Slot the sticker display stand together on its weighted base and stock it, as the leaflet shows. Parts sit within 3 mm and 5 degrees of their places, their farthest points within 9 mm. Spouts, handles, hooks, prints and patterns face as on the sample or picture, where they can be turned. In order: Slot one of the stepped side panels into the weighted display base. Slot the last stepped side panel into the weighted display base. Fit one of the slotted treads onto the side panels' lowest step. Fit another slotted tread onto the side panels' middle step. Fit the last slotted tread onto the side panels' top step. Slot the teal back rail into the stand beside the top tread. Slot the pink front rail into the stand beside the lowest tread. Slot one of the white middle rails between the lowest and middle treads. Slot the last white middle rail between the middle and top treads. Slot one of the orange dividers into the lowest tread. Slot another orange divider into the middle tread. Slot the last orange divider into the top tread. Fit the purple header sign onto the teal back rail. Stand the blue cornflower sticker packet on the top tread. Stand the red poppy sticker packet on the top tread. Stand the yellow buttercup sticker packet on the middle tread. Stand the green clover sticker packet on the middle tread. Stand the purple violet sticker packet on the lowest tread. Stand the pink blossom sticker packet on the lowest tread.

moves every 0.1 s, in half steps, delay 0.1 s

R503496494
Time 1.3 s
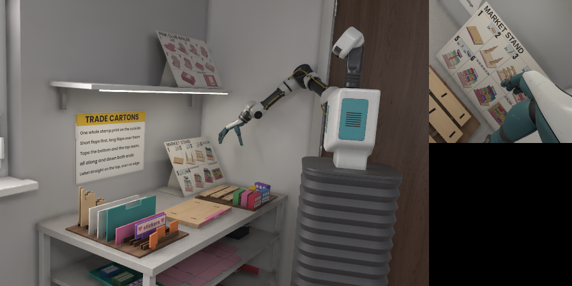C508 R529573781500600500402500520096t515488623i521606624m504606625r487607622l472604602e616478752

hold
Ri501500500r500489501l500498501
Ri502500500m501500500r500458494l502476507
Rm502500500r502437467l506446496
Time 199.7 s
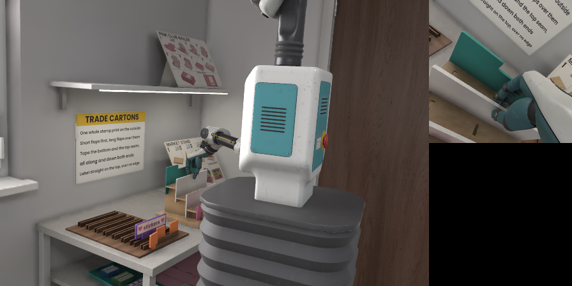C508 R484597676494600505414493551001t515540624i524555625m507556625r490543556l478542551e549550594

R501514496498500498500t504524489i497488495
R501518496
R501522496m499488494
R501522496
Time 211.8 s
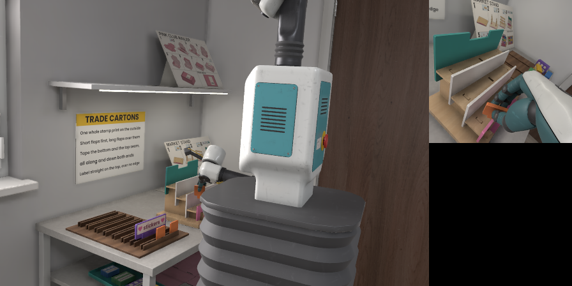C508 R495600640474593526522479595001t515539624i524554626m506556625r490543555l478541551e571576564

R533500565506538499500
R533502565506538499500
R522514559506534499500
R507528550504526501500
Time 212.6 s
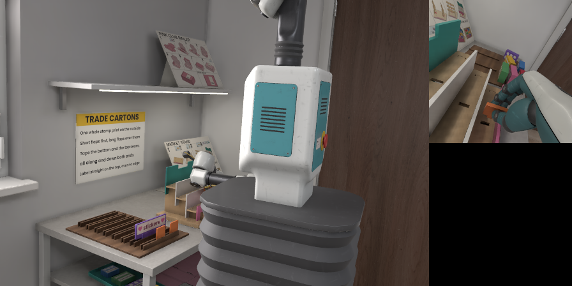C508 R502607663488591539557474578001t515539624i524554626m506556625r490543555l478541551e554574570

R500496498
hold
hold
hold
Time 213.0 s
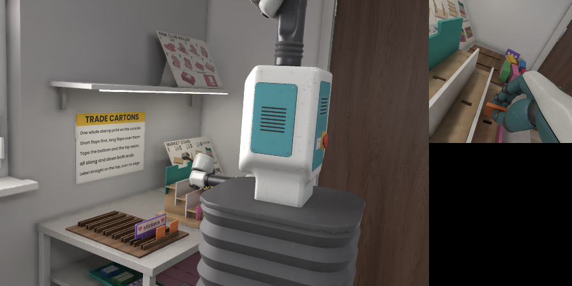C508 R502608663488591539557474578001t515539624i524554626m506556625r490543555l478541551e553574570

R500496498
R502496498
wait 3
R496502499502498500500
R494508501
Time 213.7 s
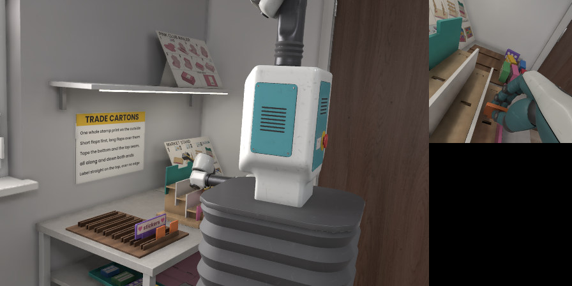C508 R502608663488591539557474578001t515539624i524554626m506556625r490543555l478541551e553574570

R496512499502498500500
R498512498
R500512498
R498506498
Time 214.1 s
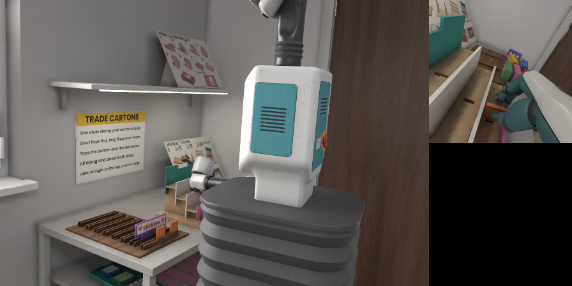C508 R501611664487591540556473578001t515539624i524554626m506556625r490543555l478541551e552574569

R499500496
R497498493
R497498491
R497498493500500502500
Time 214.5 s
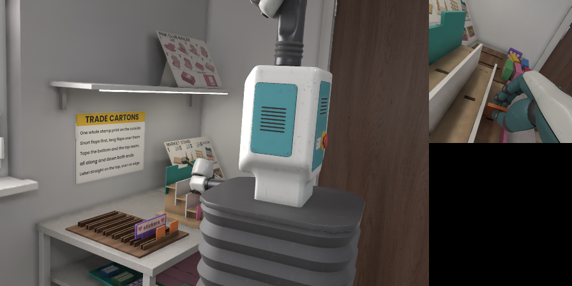C508 R501612663487591540556473578001t515539624i524554626m506556625r490543555l478541551e552574569

R502498498491500504500
R505498505482500509500
R506498509479500513500
R508498512479500513500
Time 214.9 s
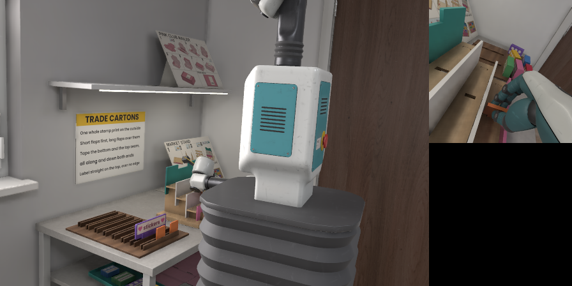C508 R501613663484592535557480580001t515539624i524554626m506556625r490543555l478541551e553574570

R508500510482500511500
R506500509486500508500
R503500505491500504500
hold
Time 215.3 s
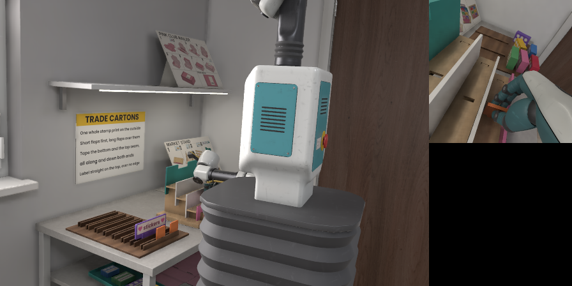C508 R502614665477595523558495581001t515539624i524554626m506556625r490543555l478541551e555570575

hold
R500500498505502495500t504519493i497488495m499491496
R498504498510502490500t505523491i496486494m499489495
R498506498513502486500t504524490
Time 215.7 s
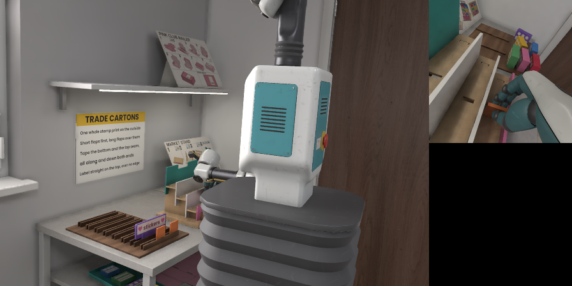C508 R502614666477595522558495581001t515539624i524554626m506556625r490543555l478541551e554570575

R498506498513502486500
R498510498
R500514498
R502514498
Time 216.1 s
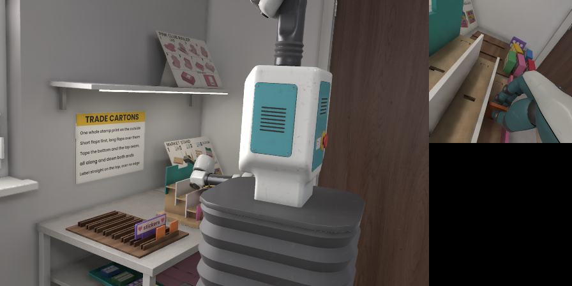C508 R502615666485594530558484580000t515539624i523554626m506555625r490543555l478541551e550572572

hold
R502506498
R500498498
R500496498
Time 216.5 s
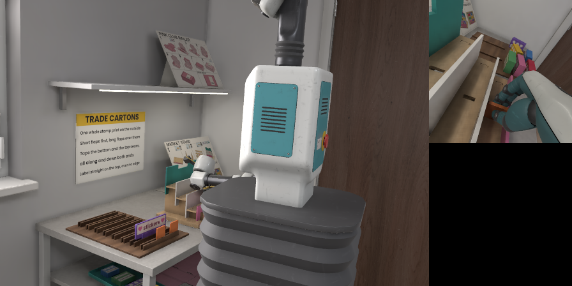C508 R502616666485594530558484580000t515539624i523554626m506555625r490543555l478541551e550572572

hold
hold
hold
hold
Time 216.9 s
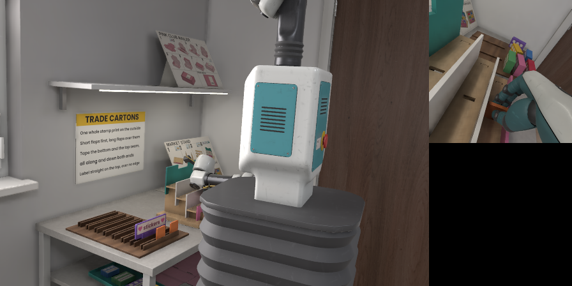C508 R502615666485594529558484580000t515539624i523554626m506555625r490543555l478541551e550572572

hold
Rt502517493i498488495m500492496
Rt501506498i500496499m500497499
Rt500499500i500501500m500501500
Rt500497500i500503500m500503500
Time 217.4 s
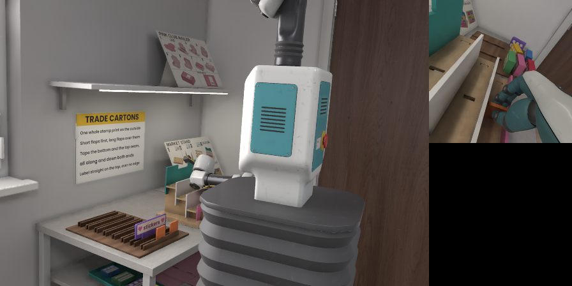C508 R502615666485594529558484580001t515539624i523554626m506555625r490543555l478541551e550572572

Rt500495500i500506500m500505500
Rt500494500i500507499m500506500r500498504l500499504
Rt500496500i500504499m500503500l500499503
Rt500499500r500498507l501498505
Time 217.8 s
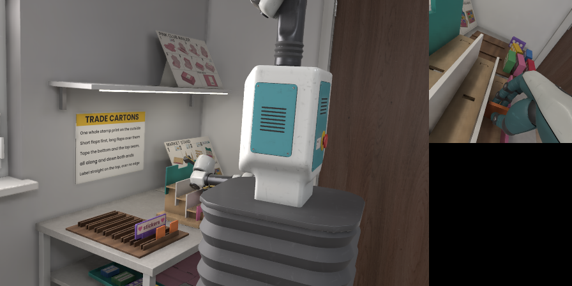C508 R502616666486594529558484580010t515535624i523559626m506560626r490543556l478541551e550572572

Rr500499504l501500503
Rr500500504l500500503
Rr500500502l500500502
Rr500500502
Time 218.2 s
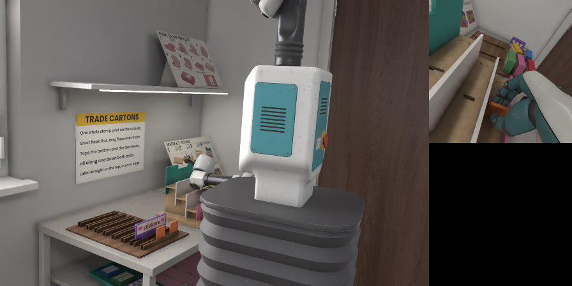C508 R502616666486594529558484580014t515532624i523562625m506562625r490541564l478540557e550572572

Rr500500502l501500501
Rl501500501
Rr500499501
R501494496l500500501
R501480496
R501464496
R511446486500498498500
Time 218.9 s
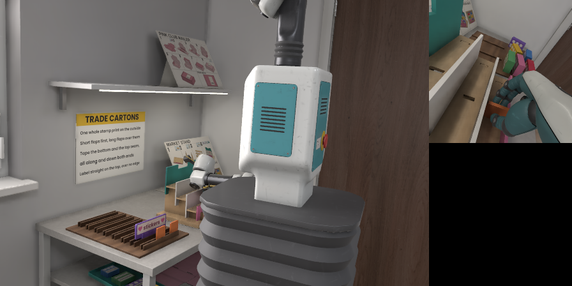C508 R502614665486594529559484580014t515532624i523562625m506562625r490540566l478540559e551572572

R519440473500494498500
R504456454498480500500
R482480440496468499500
R467496433494462497500
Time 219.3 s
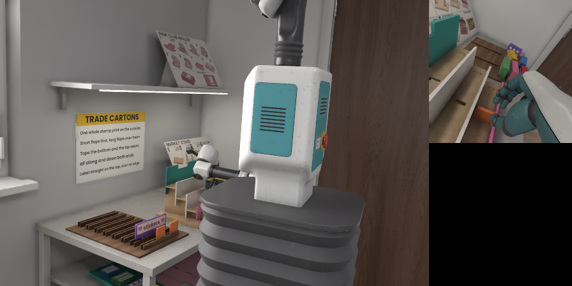C508 R504604660484595528553484583014t515533624i523562625m506562625r490540566l478540559e560571573

R463500434494460497500
R463500436494460499500
R463500436496462499500
R463500436496462497500
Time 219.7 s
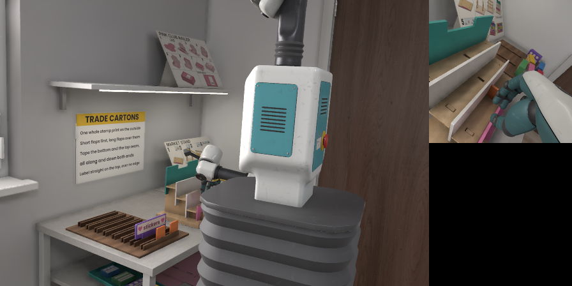C508 R498604648480596521531486594014t515533624i523562625m506562625r490540566l478540559e567574568

R463500436496460497500
R463502434494460497500
R463504434494460497500
R463504436496462497500
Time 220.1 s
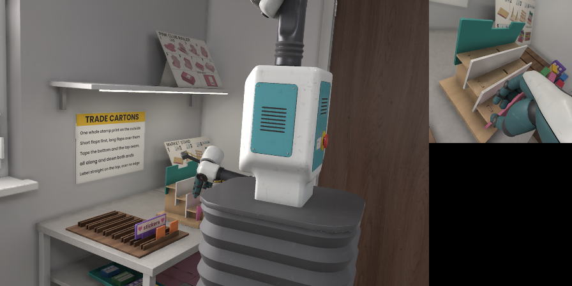C508 R489605633477597511500489599014t515533624i523562625m506562625r490540566l478540559e569577563

R463504436496460497500
R463506436496460497500
R463506436496460497500
R461506436497462495500
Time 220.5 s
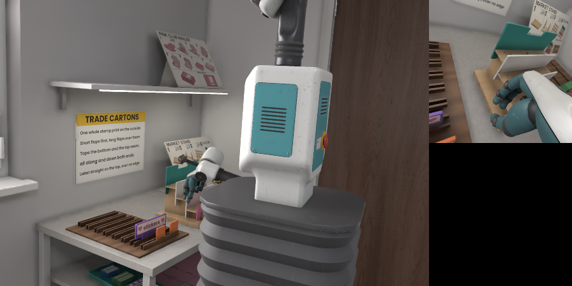C508 R483606621477597503475491596014t515533624i523562625m506562625r490540566l478540559e569580557

R461506434497462495500
R461506434499460496500
R461508434499460496500
R461508436497460495500
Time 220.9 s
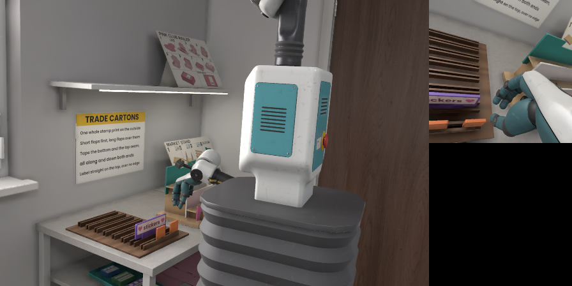C508 R475608607481598495449494586014t515533624i523562625m506562625r490540566l478540559e564583549

R461508436497462495500
R461508436497462495500
R463512436499462496500
R474518455498472498500
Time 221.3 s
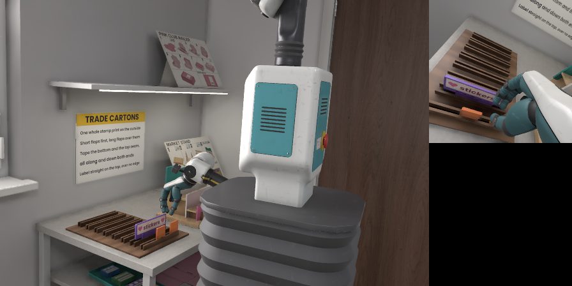C508 R466611592487599488424498565014t515533624i523562625m506562625r490540566l478540559e557585542

R486526475498484498500
R496518491
hold
hold
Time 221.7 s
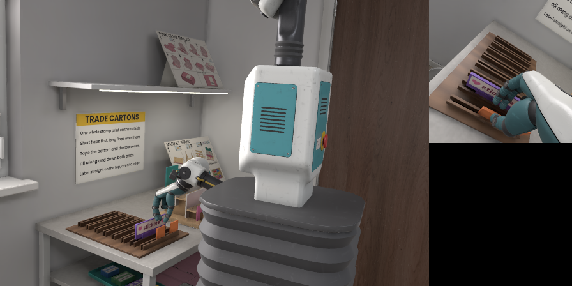C508 R463616586491599486416500554014t515533624i523562625m506562625r490540566l478540559e553586538

hold
R500510498500500502500
R500522500
R500526500
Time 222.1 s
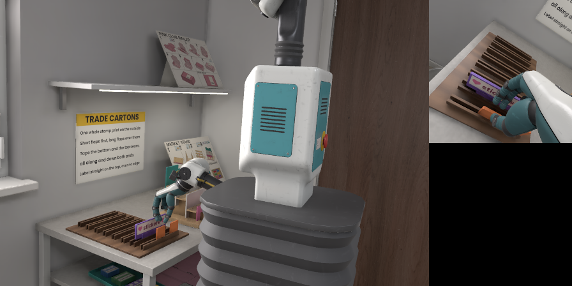C508 R463616586490599486416500554014t515533624i523562625m506562625r490540566l478540559e554586538

R500520498
R501516496502502502500
R503512496503502505500
R503508494505500507500
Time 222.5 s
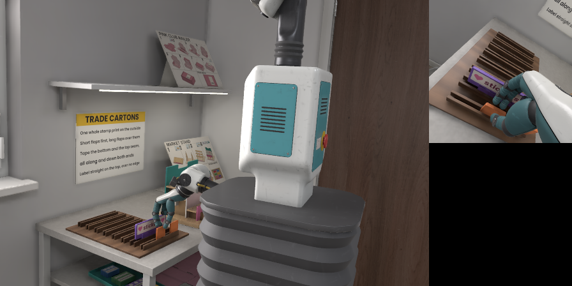C508 R463621586489598486416499555014t515533624i523562625m506562625r490540566l478540559e555586537

R505506495506500509500
R505508495506500509500
R505510497507500507500
R503508496503500505500
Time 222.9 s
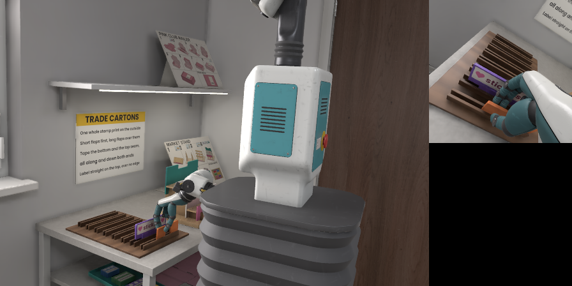C508 R464624586484598490417492555014t515533624i523562625m506562625r490540566l478540559e559586534

R498504498502500502500t500505500i501496500m500495500
R496502501m500499500
R493498503t500505500i500501500
R496498501t500504500
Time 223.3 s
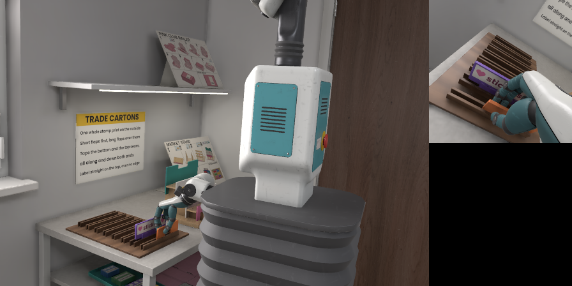C508 R464625586481598492417489554009t515536624i524560625m506560626r490540566l478540559e560586533

Rt500504500
Rt500504500
Rt500501499i500499500m500498499
Rt501506497i499495499m500495498r500501499l501500499
